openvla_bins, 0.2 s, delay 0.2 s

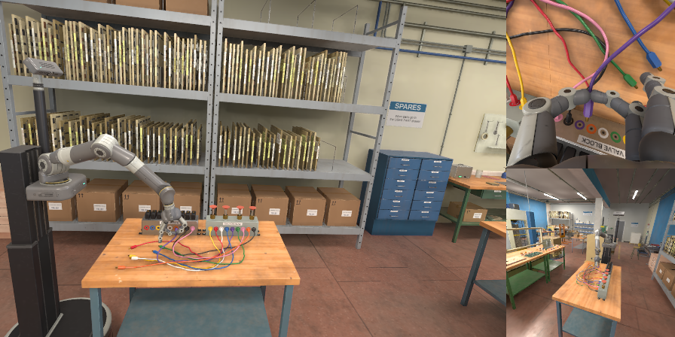R -466 394 1692, 13 94 32, -96 20 -22, 0, tips 0 -13 159, 30 94 176, 0 9 161, -30 94 176. Base. Camera 925, 8 -97 -24

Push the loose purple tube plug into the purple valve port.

126 133 151 128 133 129 0 128 128 128 128 128 128 128 128 128 128 128 128 128 128 128
